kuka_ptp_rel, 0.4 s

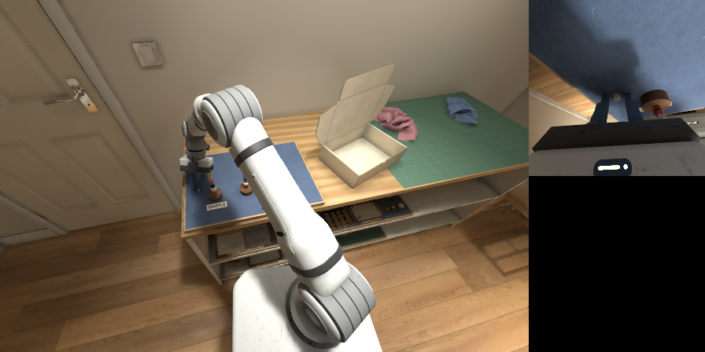R joints -32 50 81 21 73 32, 487 357 818, -49 9 -86, -17 -98 0, 29. Torso joints 429. Camera 0 143 1456, 63 -6 -77, -9 -100 0

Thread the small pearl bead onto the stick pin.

PTP_REL {A1 0.02, A2 0.10, A3 -0.08, A4 0.02, A5 0.05, A6 -0.03}
GRIP(7.5)
